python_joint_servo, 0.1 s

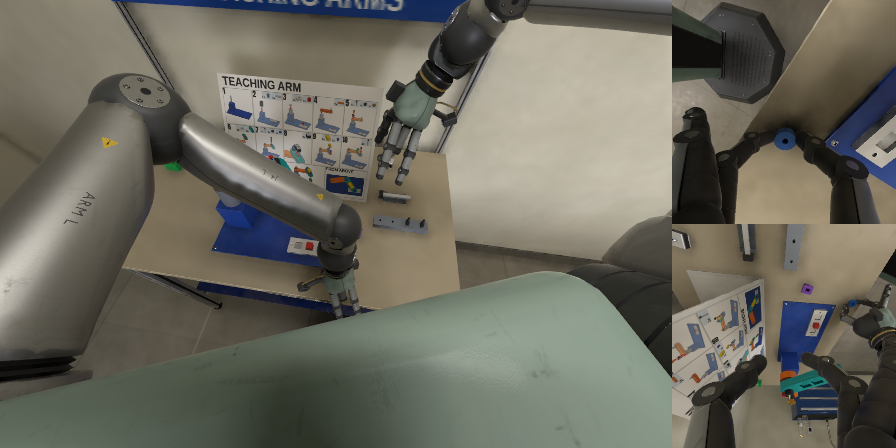R joints 131 56 -124 115 -57 28 -15, 509 -211 1114, 9 40 -91, -98 21 0, 39, tips 0 -29 145, 23 103 129, 0 27 146, -23 103 129. L joints 95 -10 -122 113 -58 -8 37, 298 -59 840, 0 0 -100, 99 14 0, 19, tips 0 21 144, 23 -90 139, 0 -16 146, -23 -95 136. Torso joints 776. Base. Camera 120 -17 1486, 49 -11 -86, -22 -98 0
right.servo_j([2.288, 0.981, -2.167, 1.999, -1.000, 0.489, -0.253])
right.gripper.move(0.039)
right.move_thumb(0.000, -0.029, 0.145)
right.move_index(0.023, 0.103, 0.129)
right.move_middle(0.000, 0.027, 0.146)
right.move_ring(-0.023, 0.103, 0.129)
left.servo_j([1.659, -0.171, -2.127, 1.970, -1.008, -0.132, 0.652])
left.gripper.move(0.019)
left.move_thumb(0.000, 0.021, 0.144)
left.move_index(0.023, -0.090, 0.139)
left.move_middle(0.000, -0.016, 0.146)
left.move_ring(-0.023, -0.095, 0.136)
torso.move(0.776)
base.move(0.000, 0.000, 0.000)

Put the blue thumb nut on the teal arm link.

left.servo_j([1.682, -0.164, -2.102, 1.990, -1.024, -0.113, 0.667])
left.gripper.move(0.005)
left.move_thumb(0.000, 0.015, 0.142)
left.move_index(0.023, -0.089, 0.140)
left.move_middle(0.000, -0.007, 0.143)
left.move_ring(-0.023, -0.089, 0.140)
